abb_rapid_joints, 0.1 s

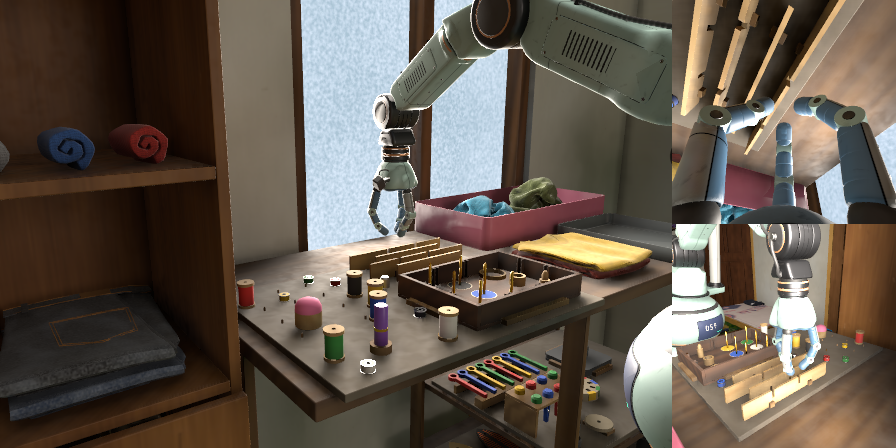R joints 24 51 63 4 58 -5, 573 -268 88, 1 -1 -100, 93 -36 1, 24, tips 0 -20 146, 17 10 146, -18 10 146. Torso joints 278. Base. Camera 1 731 366, 57 -79 -23, -81 -59 -2
MoveAbsJ [24.3,51.2,63.3,3.6,57.9,-4.9], vmax, fine, tool0;
g_MoveTo 24.5;
Set_thumb [0.0,-20.3,146.4];
Set_index [17.4,10.1,146.0];
Set_middle [-17.5,10.2,146.5];
Set_torso [277.5];
Set_base [0.0,0.0,0.0];

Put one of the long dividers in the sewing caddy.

MoveAbsJ [24.2,53.4,63.9,3.7,55.0,-5.0], vmax, fine, tool0;
g_MoveTo 24.6;
Set_thumb [0.0,-20.4,146.4];
Set_index [17.6,10.4,146.2];
Set_middle [-17.6,10.1,146.2];
